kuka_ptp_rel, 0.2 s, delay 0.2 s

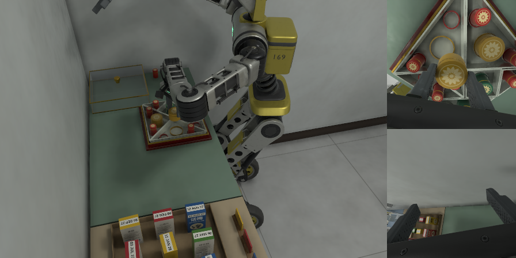R joints 112 4 -74 59 94 -56 41, 570 139 1270, 51 70 -50, 52 -71 -47, 110. L joints 90 55 -101 130 82 -81 -58, 330 185 869, 1 0 -100, 73 -69 1, 48. Torso joints 373. Base. Camera 175 1198 1720, 6 -73 -68, -100 -7 0

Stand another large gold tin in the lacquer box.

R: PTP_REL {A1 0.28, A2 -0.26, A3 0.12, A4 -0.46, A5 0.15, A6 -0.24, A7 -0.16}
L: PTP_REL {A1 -0.96, A2 0.36, A3 -1.70, A4 -0.53, A5 -2.01, A6 1.60, A7 -0.67}
L: GRIP(38.4)
SET_torso({t1 -2.2})
